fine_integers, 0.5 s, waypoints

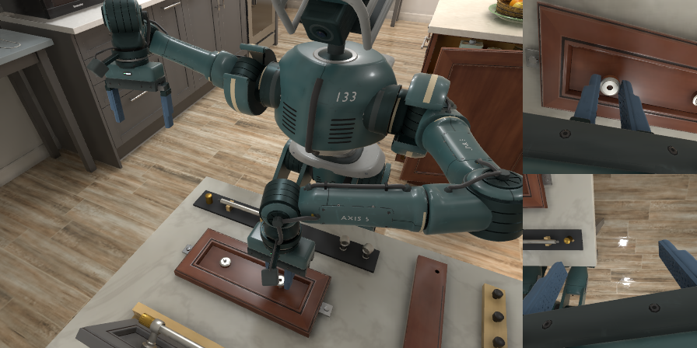R 335 -326 238, 13 4 -99, 24 -97 -1, 110. L 446 63 41, 0 1 -100, 2 -100 -1, 23. Base. Camera 785 215 627, -67 -37 -65, -47 88 -2
33505,-32563,23774,-30887,-3745,-2069,11000,44587,6345,4108,-31355,-282,31,2306,0,0,0

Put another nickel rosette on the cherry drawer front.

33487,-32539,23754,-30888,-3746,-2071,11000,44592,6335,2377,-31366,-281,6,1514,10,17,-1
